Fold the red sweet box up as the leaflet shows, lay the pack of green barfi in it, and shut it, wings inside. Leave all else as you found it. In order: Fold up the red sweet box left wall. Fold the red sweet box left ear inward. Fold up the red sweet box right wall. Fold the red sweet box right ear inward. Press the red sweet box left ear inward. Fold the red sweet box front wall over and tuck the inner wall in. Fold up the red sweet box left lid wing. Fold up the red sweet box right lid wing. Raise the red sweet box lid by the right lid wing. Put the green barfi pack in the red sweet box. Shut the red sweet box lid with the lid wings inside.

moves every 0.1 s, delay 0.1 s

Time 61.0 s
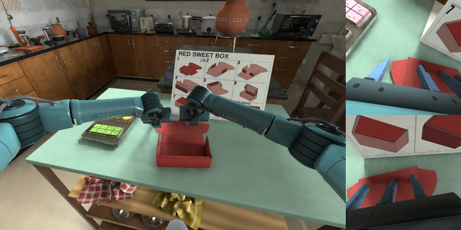C537 R520611377500588547600500500036e579563304 L487610377506582557600493499070e421551307

R500508500
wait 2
L505502501
L509501501
L511500500
L508500501
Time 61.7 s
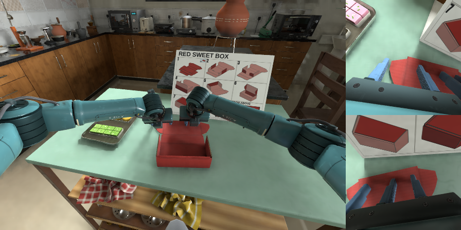C537 R520611377501588548600500500036e579563304 L489610378506582557600493499070e422551308

hold
R500508500 L506500500
L506497500
L506495500
L507493499
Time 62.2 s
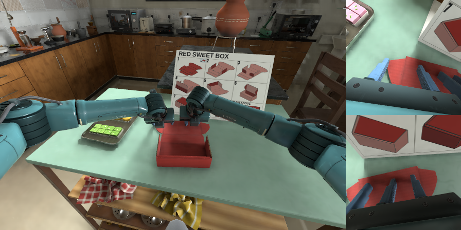C537 R520611377501588548600499499036e579563304 L489610378505582557600494500071e423551308

L507492499
L508492499
L509492499
L510493499
L508494499500501499484
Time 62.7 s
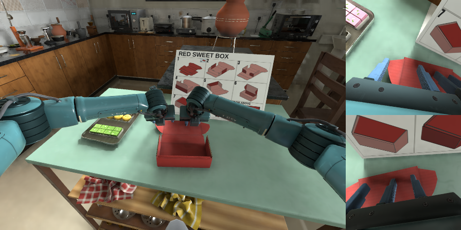C537 R520611377501588548600499499036e579563304 L490607378505582557600494500071e424549309

L496499500
L483504500500501498469
L481511500500501496500
L486514501500500496500
L496510501499500496500
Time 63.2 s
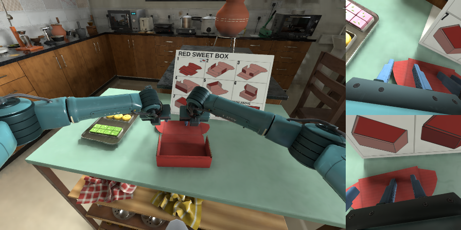C537 R520611377501588548600500499036e579563304 L486607377507581558600492499043e418550307

L503503501500500496500
L506498501500500494500
L507495500500500490500e492498497
L507491501500500487500e488499495
L509489501500501486500
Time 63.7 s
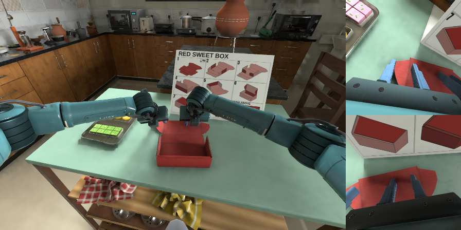C537 R520611377501588548600499499036e579563304 L486608377515580558598482500041e415552305

L511490500499501487500
L514491500500501489500
L516493500500501492500
L516496500500501495500
L515499500500501496500
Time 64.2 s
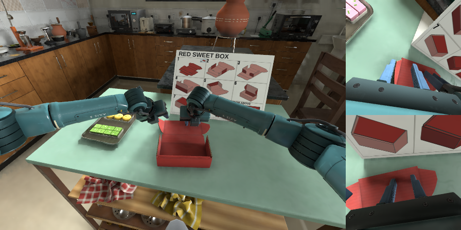C537 R520611377501588548600499499036e579563304 L489603378530576558593463500040e411553304

L515501500500501496500
L515503500
L515505500499500497500
L513508500499500497500
L511511500500500497500
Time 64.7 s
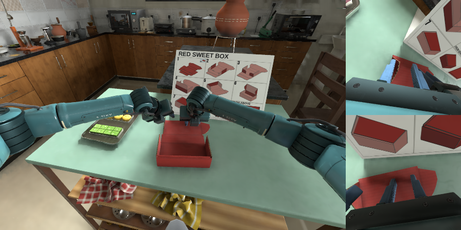C537 R520611377501588548600499499036e579563304 L496603378534574557591459499040e415554305

L509512500
L506512500
L503512500
L501510500
L500508500
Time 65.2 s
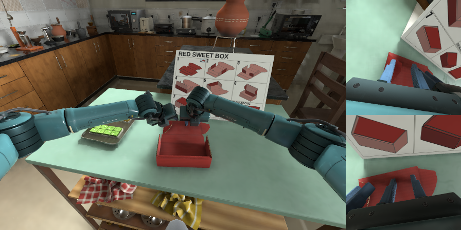C537 R520611377501588548600500499036e579563304 L500607378536573558590456499040e417557305

L500506500
L498499500498500501500
L497492500498500502500
L494488500499500504500
L491488501500500506500
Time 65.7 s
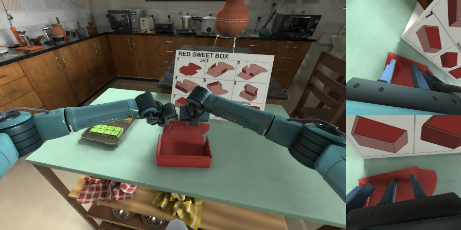C537 R520611377501588548600499499036e579563304 L499606377535574557590457499040e417556305

L488491501500500507500
L486495501500500508500e496487500
L484500501500500509500
L483503502500500508500
L488504501499500505500
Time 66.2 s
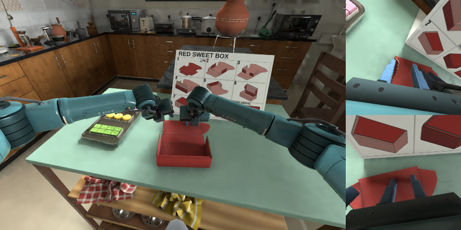C537 R520611377501588548600499499036e579563304 L493601377525578558595470499040e416550306

hold
L500501501500500501500
hold
hold
hold
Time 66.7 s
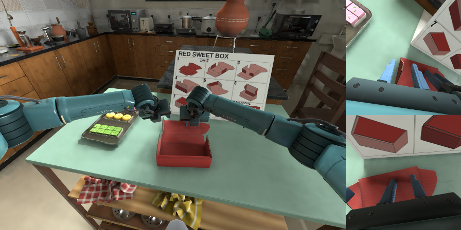C537 R520611377501588548600499499036e579563304 L490602377522579557597474499040e415550306

hold
hold
L500502501
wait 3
R499501499 L500488501500500504496
R501494499500500501534 L502477501500500508500
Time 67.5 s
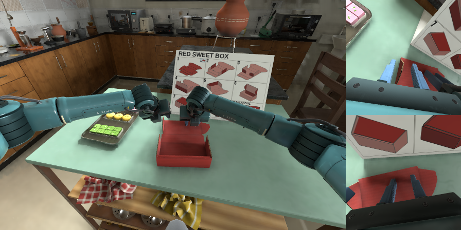C537 R520611377501588548600499499036e579563304 L490602377521579557597475499040e415550306

R510485499504500502500 L507482500498500511500
R522478500507500504500 L511496499496500512500
R533485500508500505500 L513503500495501513500
R536495499507500505500 L513506500495501512500
R524501499504500503500 L516512500494500508500
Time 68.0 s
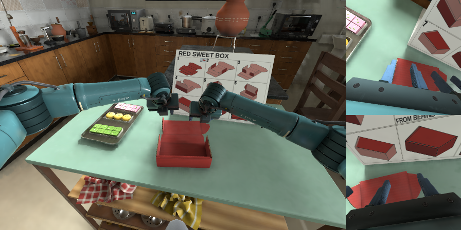C537 R530604376496583555600505499070e590562300 L494597378505585553600495499036e426544309

R509501500502500501500 L518519500494500503500
R500500500 L513522500
L506519500499500500500
L502510500
L501504500
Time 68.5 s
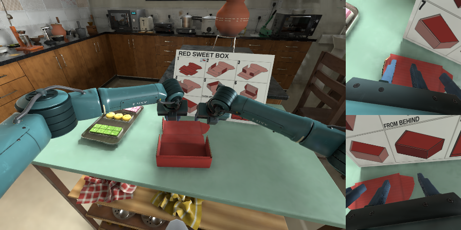C537 R534604376494582558600507500070e596563297 L500606378500588547600500499036e437547311

hold
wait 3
L500499499
hold
hold
hold
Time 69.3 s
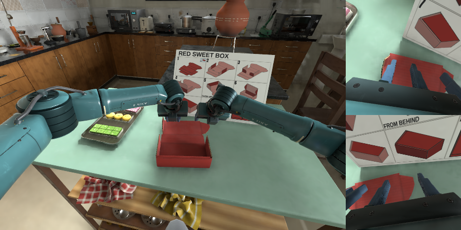C537 R534604376494582558600507500070e596563297 L501606377500588547600500499036e438547311

R498507502500501500500 L500504500
R496513502 L501509501500501500500
R496515501 L501512501
R498512501 L501511500
R499510500 L500510500
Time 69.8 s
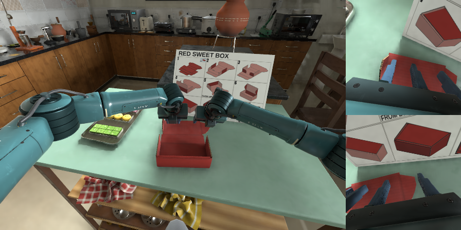C537 R533609376495582558600507499070e594565297 L501609378501588547600500498036e438549311

R500508500 L500510500
R500505500 L500508500
hold
hold
R496503500
R492501500
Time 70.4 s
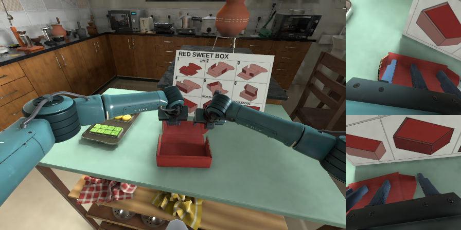C537 R533611377495581558600507499070e594566297 L501611378501588548600500498036e438550311

R490500500
R491500501
hold
hold
R493498501
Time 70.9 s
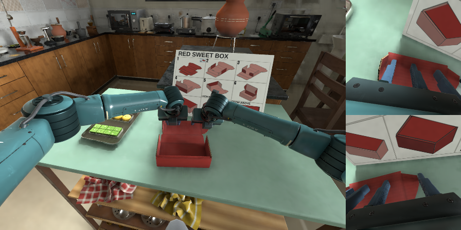C537 R531611377496582558600506498071e592566298 L501611378500588548600500498036e438550311

R493495500
R493492500
R492492500 L501507500
R492492500
R491493500
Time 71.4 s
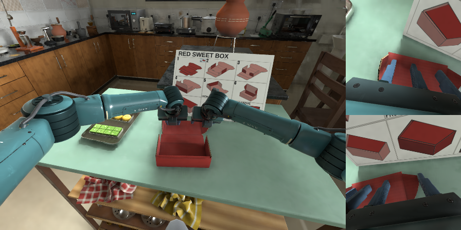C537 R530608377497582558600506498071e592565299 L501611378500588548600501498036e438550311

R490493500
R491494500500499502484
R503498500
R516504499500499502472
R518512499500499503500
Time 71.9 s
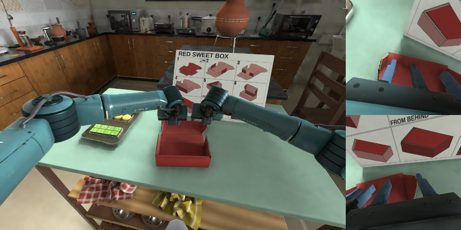C537 R531605377497581558600506498058e592564299 L500611378500588548600501499036e438550311

R514514500500500504500
R504510501500500504500
R498503502500500504500
R494498501500500507500
R493495501500500510500
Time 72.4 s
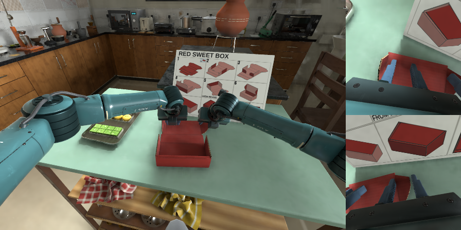C537 R535610377491581558599512499040e597566295 L501611378500588548600501499036e438550311

R493491501500500513500
R491489501501500514500
R489490500501499513500
R487492500500499511500e503500498
R484494500500499508500
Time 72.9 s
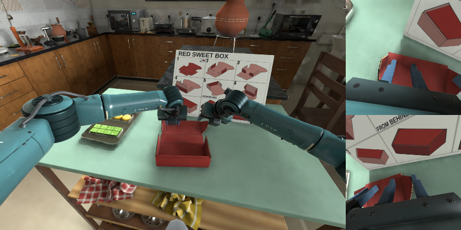C537 R533605377476577558595531498041e600568293 L500611378500588548600501499036e438550311

R484496501500499505500
R485499501500499504500
R486500501500499503500
R486503501500499503500
R486505501500500503500
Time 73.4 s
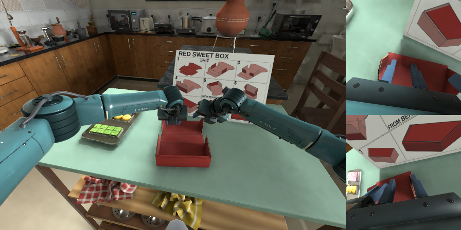C537 R527602377469575558592540499040e599568294 L500610378500588548600501499036e438550311

R488509501499500503500
R489511500499500503500
R491512500
R494513500
R497512500
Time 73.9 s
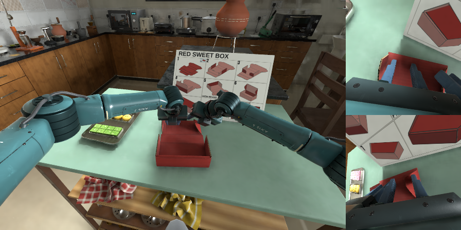C537 R521605377465573558590544498040e596570295 L501610378500588548600501499036e438550311

R498510500
R499509500
R500506500
R502499500499500499500
R503492500499500498500
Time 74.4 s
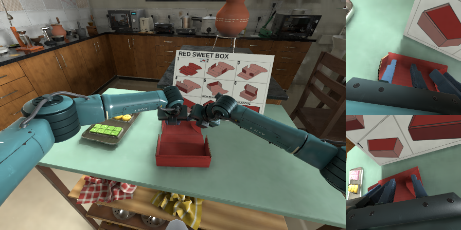C537 R520607377465573559590544499039e595572295 L501611378500588548600501499036e438550311

R506488500499500496500
R509487500499500494500
R512491500500499493500
R515495500500499492500
R517501500499500492500
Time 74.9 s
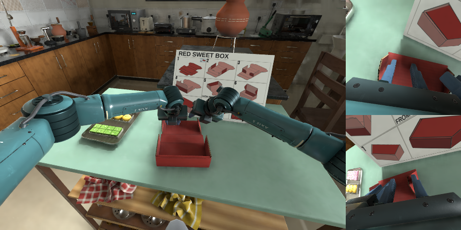C537 R524602377471576558593536499040e596567296 L501610378500588548600501499036e438550311

R517502501499501492500
R511503501500500495500
R504502501500500498500
hold
hold
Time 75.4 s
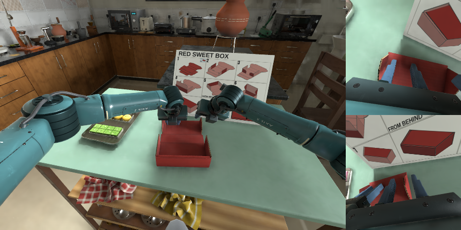C537 R530602377479579558596526499040e598566295 L501610378500588548600501499036e438550311

hold
hold
hold
R501502501
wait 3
R500503501494499495490 L502501499
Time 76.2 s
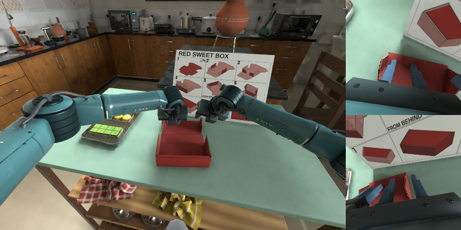C537 R530602377479579558596526499040e598566295 L501610378500588548600501499036e438550311

R500506502487497490500 L502494497
R499506502484497489500 L502490488
R500506501485497490496 L502488479
R500509500491498493500 L503489474e490490500
R500511500 L503491471e489491499
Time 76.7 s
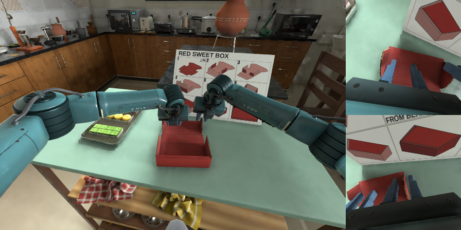C537 R530605378491592539599510499026e588561301 L502607372501588547600500498036e436548311

R500508500 L502496461e486495498
R500503500500500500474 L501501451e486497498
L500504446e487497498
L500505448e490501498
L499509457e496503499
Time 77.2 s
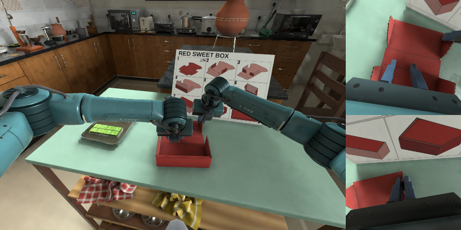C537 R530608377493592537600508499003e586561302 L502606348501588548600500498036e429545310

L500514469e500506500
Re501499500 L500516484e501509500
L500513495
L500508499
hold
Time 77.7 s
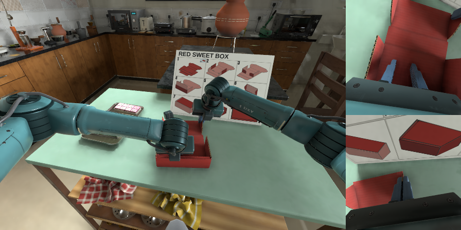C537 R530608378493592538600508499002e586561302 L502611338501588548600500498036e428548310

hold
hold
R500489496503501500500
R500478492506501500500
R499472486508500500500
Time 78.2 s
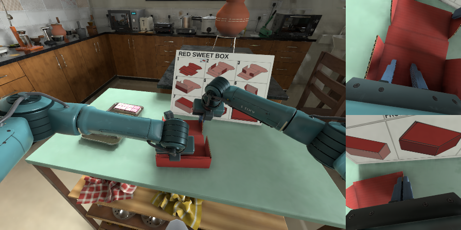C537 R531606377493591541600508499002e587561302 L503611337501588548600500498036e428548309

R498471481508499500500
R496471475508499501500
R496473470507499501500 L499508501
R496477467507498500500
R497481466508498500500
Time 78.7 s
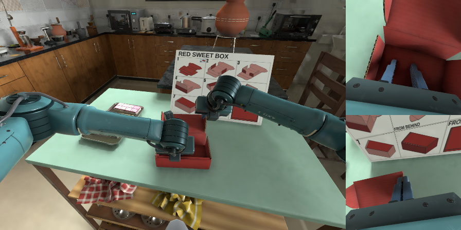C537 R531592366494582558600508499002e598558297 L503611337501588548600500498036e428548310

R498485466508499500500
R498489466507499500500
R495496467505498500500
R494501467504497500500
R494505472502497500500
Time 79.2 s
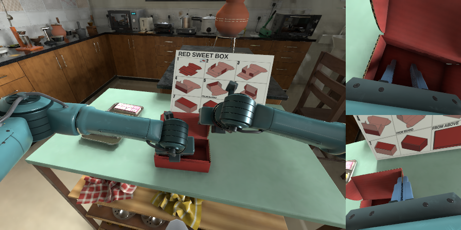C537 R531586351495569572600508499002e605559292 L502611337501588547600500498036e428548310

R493507477500496500500
R494509484
R495510492
R495509506491497501500
R496508518488498501500
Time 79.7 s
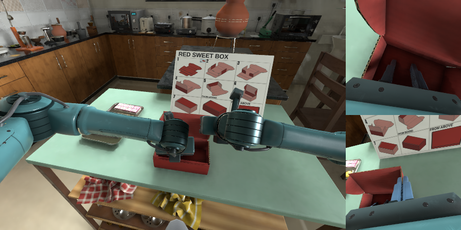C537 R531585345494565576600508501002e608560290 L502611337500588547600500498036e428548310

R496508530487498501500e489492511
R495509534488497501500e487492512
R495510532490498501500
R496509527492499502522
R497507520495499502500
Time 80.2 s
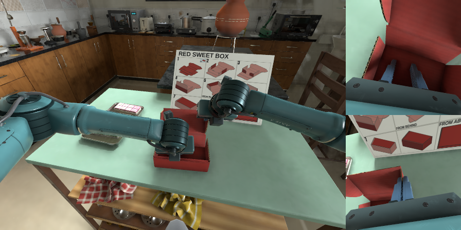C537 R531589359494579561600507501002e603557295 L502611338500588548600501499036e428548310

R499505514497500501500
hold
hold
hold
hold
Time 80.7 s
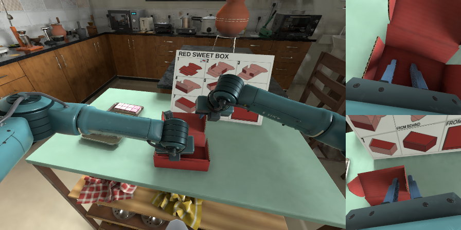C537 R530590364493582557600508500024e599557297 L502611338500588548600500499036e428548310

hold
R502485497 L501498500
R506472491500500501476 L501487500
R518472480498502504500 L496475500499502499500
R530483471496504507500 L491470499500504500500
R537488467495505508500 L489469500500505500500
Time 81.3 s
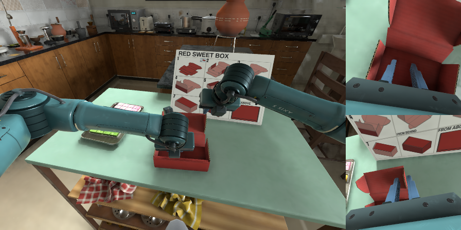C537 R534582360492582557599511499014e603554294 L502605337501588547600500498036e427545309

R535491468495504508500 L488471501500506500526
R522495480496503505500 L480481503500510500500
R508499492 L472491507501516500500
R500501499 L468498509501519499500
L468498509501519499500e456497476
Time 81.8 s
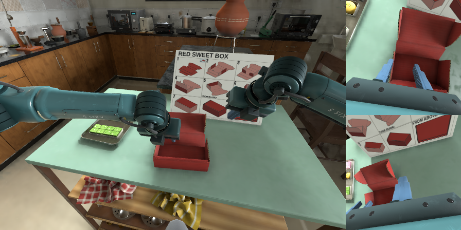C537 R547578348486585552598521492000e617553283 L492594338509588547598500481055e412539305

Re502497499 L469498508500519499500
L468498508500519500500
L468499507501519500500
L468499508501519499500
L471500509501519499500
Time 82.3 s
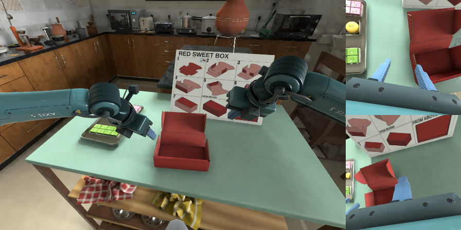C537 R547578348486585552598521492000e617552282 L476593342526588541586499448062e392539291

L474501510501519500500
L477502510501519500500
L477502511501519500500
L477502510500519500500
L477502510500519500500
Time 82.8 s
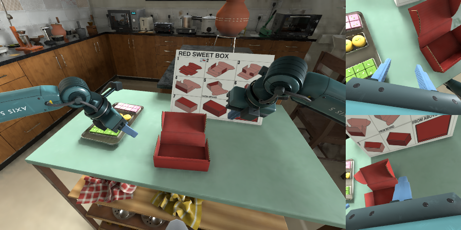C537 R547578348486585551598520492000e617552282 L462593347540587531563499422062e383541281

L477503510501520500500
L477503510501520499500
L477503510501519499500
L477503510501519500500
L477505511501519500500
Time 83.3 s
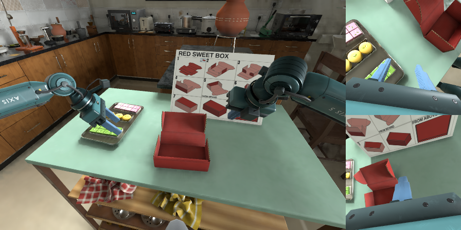C537 R547578348487585551598520492000e617552282 L450594353549586515533498406062e382545280

L477507511501519500500
L477509511501519500500
L477509512501519500500
L477510512501519499500
L479509511501518499500
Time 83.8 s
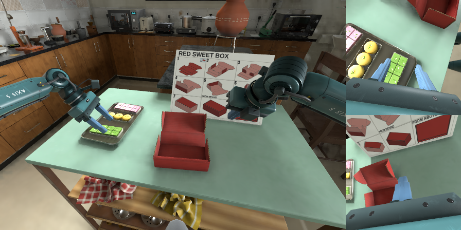C537 R547578348487585551598520492000e617552282 L437598358552585499499499400062e388548287

L487506506501512500500
hold
L499500500
hold
hold
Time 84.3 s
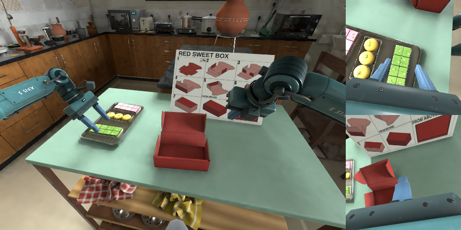C537 R547578348487585551598520492000e617552282 L432600361552585490481500402062e393549292

hold
hold
R501499500
hold
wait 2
L501507503500500500503
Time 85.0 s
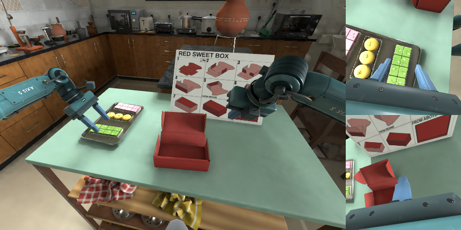C537 R547578348487585551598520492000e617552282 L432600361552585490481500402062e393549292

L502514505500501500500
L503516504499501500496
L501514502
L500511500
L500507500
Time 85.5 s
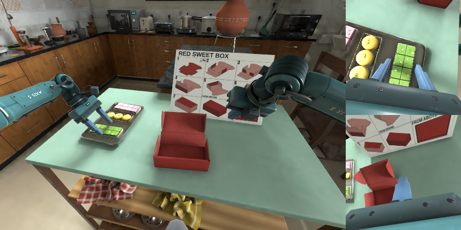C537 R547578348487585551598520492000e617552282 L432606363552585489480500402061e396552294

L500503500
hold
hold
L500500500500500500494
hold
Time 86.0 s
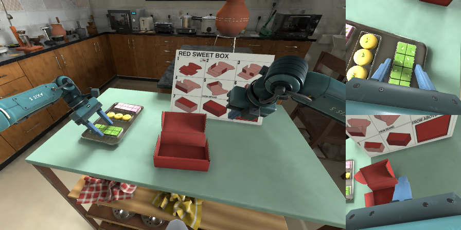C537 R547578348487585551598520492000e617552282 L432608363552585489480500402061e397552294

L500500500500500500494
L500500500500500500494
L500500500500500500494
hold
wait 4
L502485498500499500500
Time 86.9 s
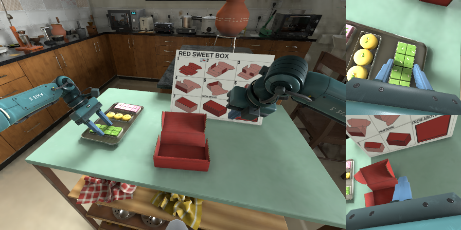C537 R547578348487585551598520492000e617552282 L432608363552585489480500402051e397552294

L506472495e490485492
L517476487501498500500e484486488
L528490479500497500500
L535496476
L537492479500498499500
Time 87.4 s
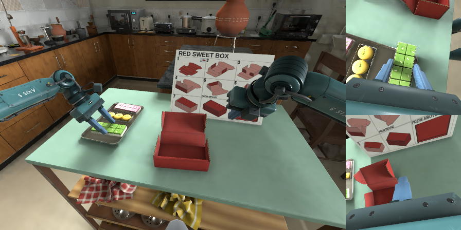C537 R547578348487585551598520492000e617552282 L441600356552585492484500401051e391548290

L539488482
L538485484500499500500
L539486485500499500500
L540490485
L541493486500499499500
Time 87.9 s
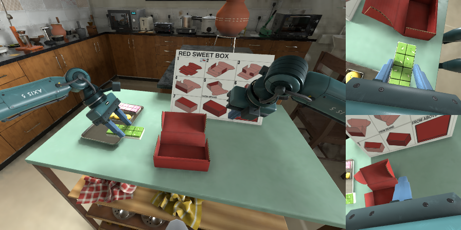C537 R547578348487585551598520492000e617552282 L461594347552585493486500401051e389546289

L542495487e512496511
L542498488499499500500e514496512
L542499488e517497514
L542500489500499500500e518499514
L542499490e519496514
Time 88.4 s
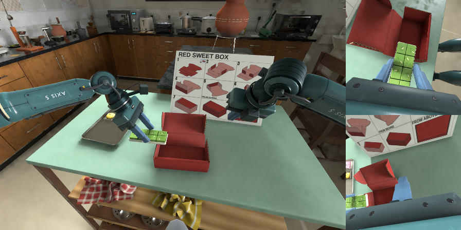C537 R547579348487585551598520492000e617552282 L483593341552585493488500401051e396545295

L542499490500499499500
L542500491500498499500
L542503491
L539507492500498500500
L524521495
